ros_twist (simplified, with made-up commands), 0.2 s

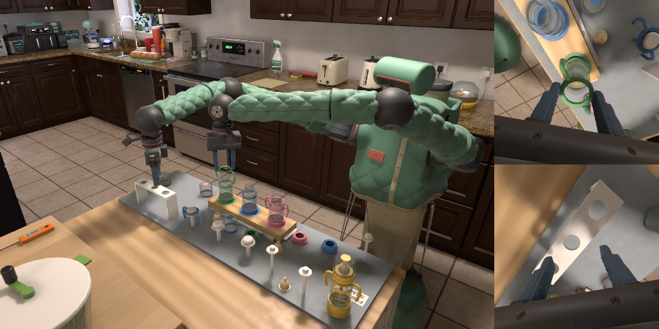R 897 -544 142, 0 0 -100, -65 -76 0, 65. L 743 -368 175, 0 0 -100, 75 -66 0, 46. Base. Camera 1522 376 721, -69 -57 -45, -63 78 -1

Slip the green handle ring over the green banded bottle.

right_twist: {linear: {x: -0.002, y: 0.000, z: 0.002}, angular: {x: 0.00, y: 0.00, z: 0.00}}
right_gripper: {position: 0.065}
left_twist: {linear: {x: -0.004, y: -0.001, z: -0.022}, angular: {x: 0.00, y: 0.00, z: 0.00}}
left_gripper: {position: 0.042}
cmd_vel: {linear: {x: 0.000, y: 0.000}, angular: {z: 0.00}}
